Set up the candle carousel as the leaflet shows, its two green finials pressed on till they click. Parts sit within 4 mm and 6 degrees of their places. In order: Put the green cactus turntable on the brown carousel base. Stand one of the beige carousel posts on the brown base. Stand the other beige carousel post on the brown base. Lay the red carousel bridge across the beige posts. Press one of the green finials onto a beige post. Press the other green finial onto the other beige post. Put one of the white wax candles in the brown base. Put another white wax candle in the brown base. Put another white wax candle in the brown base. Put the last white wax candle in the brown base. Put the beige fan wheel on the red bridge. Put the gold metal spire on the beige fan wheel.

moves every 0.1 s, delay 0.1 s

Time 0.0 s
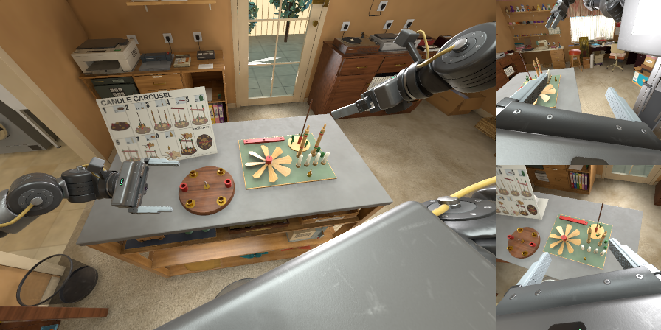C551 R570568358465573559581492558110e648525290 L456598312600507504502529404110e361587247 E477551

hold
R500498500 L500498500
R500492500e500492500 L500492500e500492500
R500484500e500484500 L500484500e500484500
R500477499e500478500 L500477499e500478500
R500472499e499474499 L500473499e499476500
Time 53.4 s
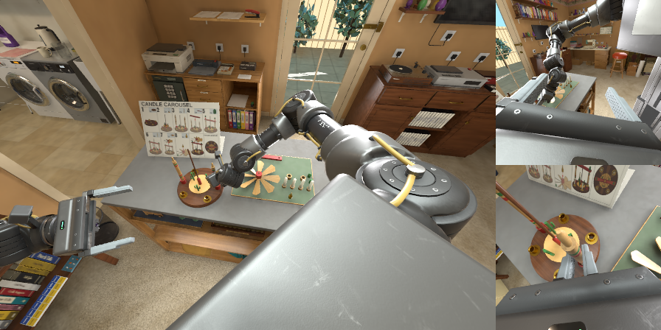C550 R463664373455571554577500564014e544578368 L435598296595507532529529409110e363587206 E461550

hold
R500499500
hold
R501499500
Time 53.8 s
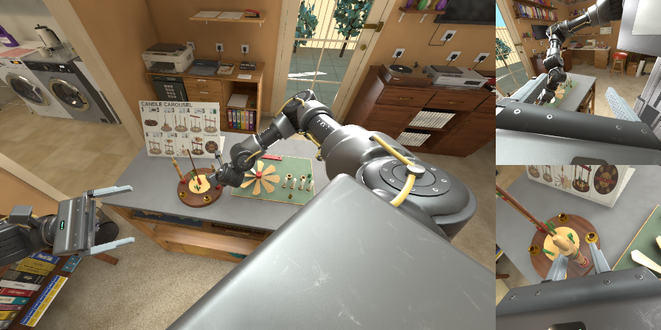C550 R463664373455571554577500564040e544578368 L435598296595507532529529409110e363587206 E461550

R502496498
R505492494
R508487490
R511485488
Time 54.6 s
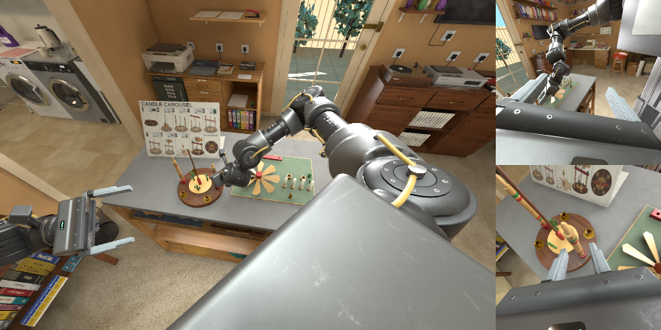C550 R469656367455571553576500565040e550575369 L435598296595507532529529409110e363587206 E461550

R533506521499491499500e550488497
R538508528499489500500e555489493
R542510531500488500500e557489490
R543510531500488500500
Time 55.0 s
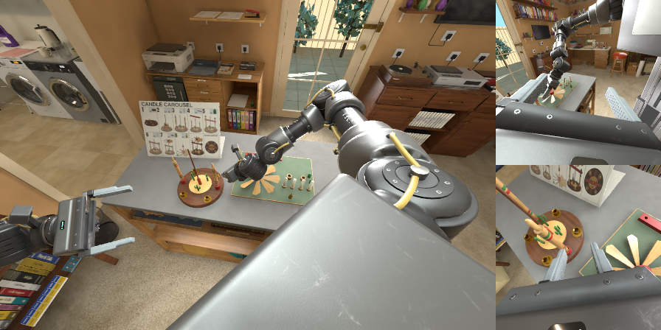C550 R482657374450573547569500573045e568571368 L435598296595507532529529409110e363587206 E461550

R543510531499488500500
R543510531499488499500e541498484
R542510531499488499500e533497486
R543511531499489499500
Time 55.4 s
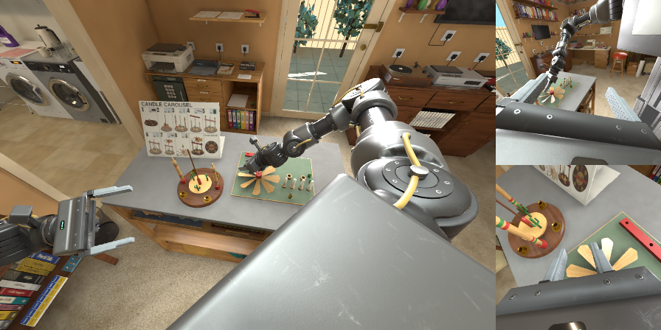C550 R501662389443574536554500584045e590568362 L435598296595507532529529409110e363587206 E461550

R543510531499489499500
R544511531500488499500
R543511530500488499500
R542510530499488499500
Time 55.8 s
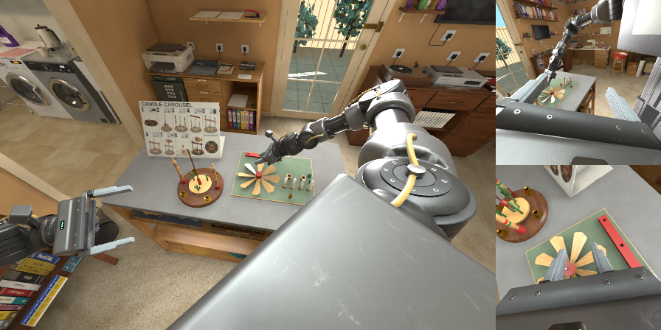C550 R518666402439575526539500592045e595567359 L435598296595507532529529409110e363587206 E461550

R542510530499488498500
R541510529500489498500
R536510526500491499500
R529509521500492499500
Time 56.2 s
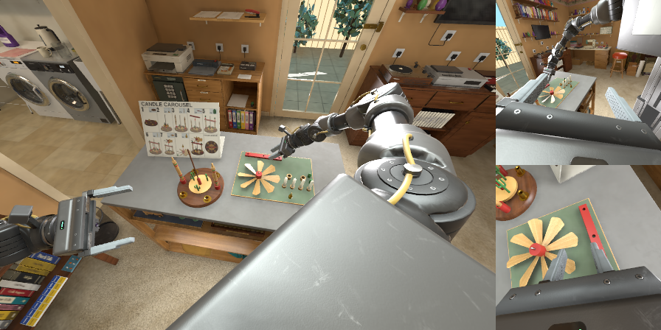C550 R533670412437576516526500597045e594569360 L435598296595507532529529409110e363587206 E461550

R517511516500494499500
R507513512500496499500
R499512507500498500500
R496508504
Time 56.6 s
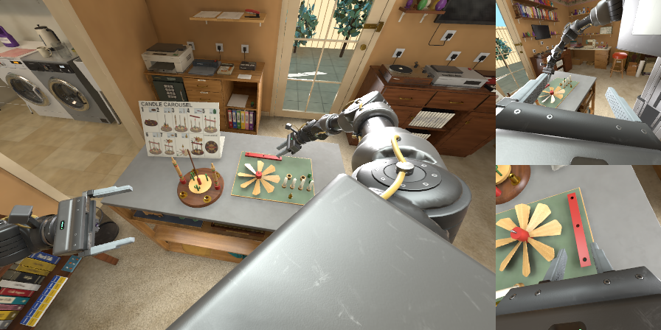C550 R541674420437577510517501599045e587576361 L435598296595507532529529409110e363587206 E461550

R497505501
hold
hold
hold
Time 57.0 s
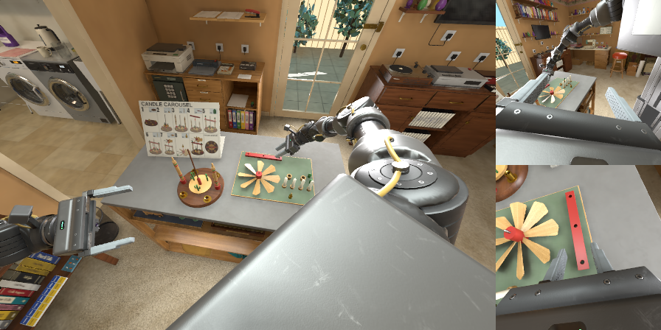C550 R540677421436576510516500599045e585580361 L435598296595507532529529409110e363587206 E461550

hold
R497503500
R494507501
R489513501
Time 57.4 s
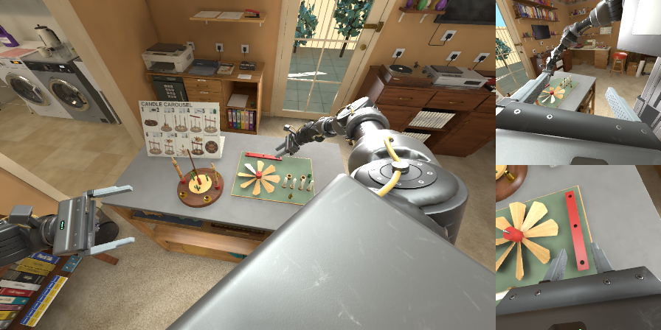C550 R539678421436576510516500599045e584581361 L435598296595507532528529409110e363587206 E461550

R486516502
R486517502
R489513502
R493510501
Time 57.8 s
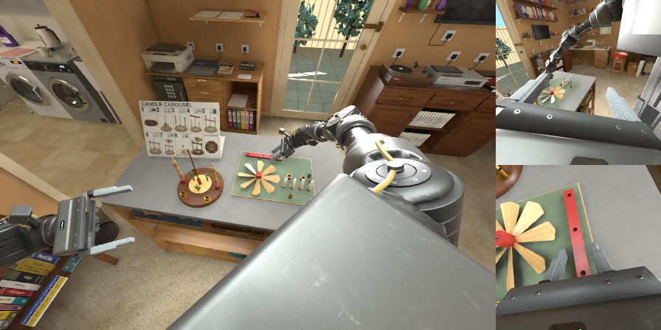C550 R534684421436576510516500599045e579587361 L435598296595507532529529408110e363587206 E461550

R495506501
R497503500
hold
R500500500
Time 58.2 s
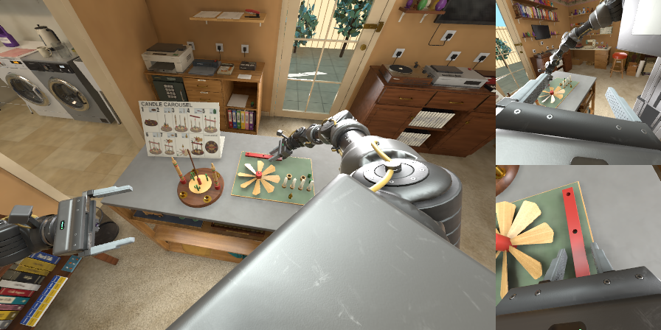C550 R532686422436576510516500599045e575590360 L435598296595507532529529409110e363587206 E461550

R500500500500500499468
hold
hold
hold
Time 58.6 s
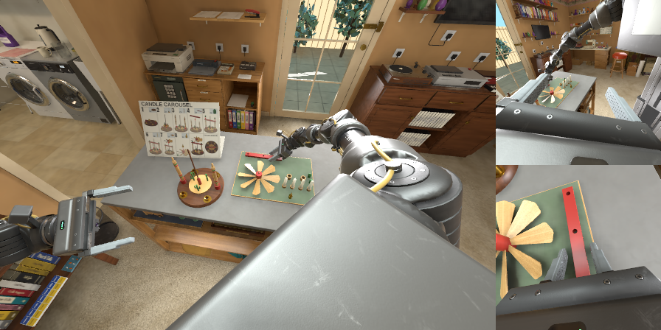C550 R532686422437577510516500599036e575590361 L435598296595507532529529409110e363587206 E461550

hold
hold
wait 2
R500494501500500501500
R500487501
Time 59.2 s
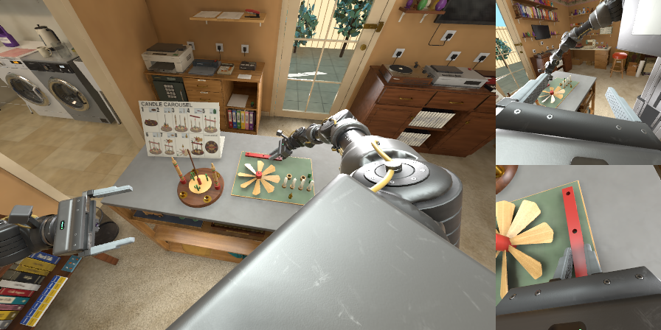C550 R532685422437577510516500599023e576589361 L435598296595507532529529408110e363587206 E461550

R498480499
R495476496
R486474491
R476473485
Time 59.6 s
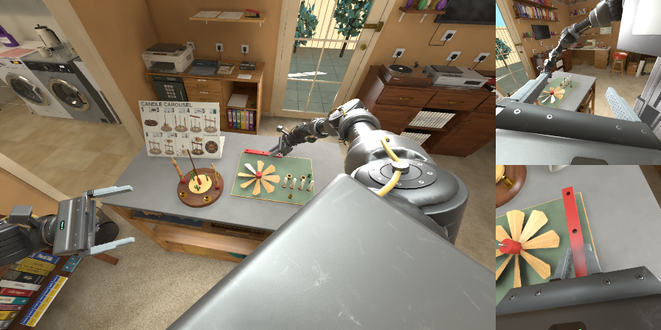C550 R531678421436576511516500599023e580582362 L435598296595507532528529408110e363587206 E461550

R466470479
R461467476500500500500
R459466475
R459466475
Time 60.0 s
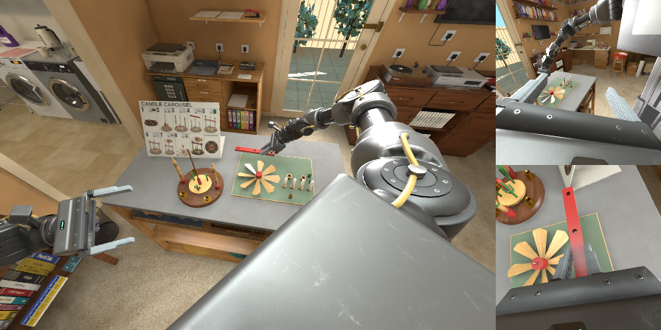C550 R518666413437577511517500599023e585569364 L435598296595507532528529408110e363587206 E461550

R458466474
R459467475
R459467475
R458466475
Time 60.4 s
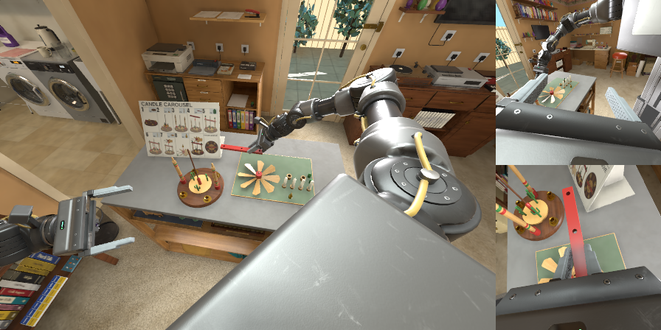C550 R501652403437577511517500599023e586561364 L435598296595507532528529408110e363587206 E461550

R458466474
R458467475
R458467475e480483508
R459467475
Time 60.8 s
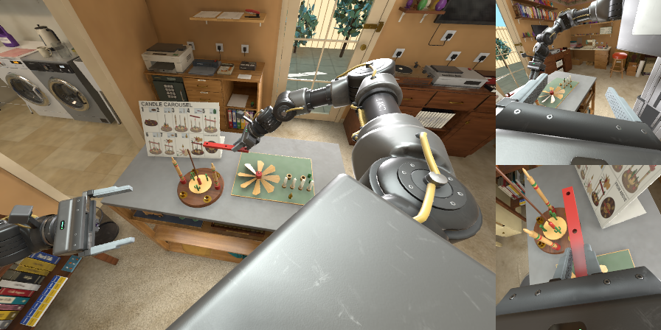C550 R484639392436576511517500599023e582556366 L435598296595507532528529408110e363587206 E461550

R459466475500500500500
R458466474
R460468475
R461469477
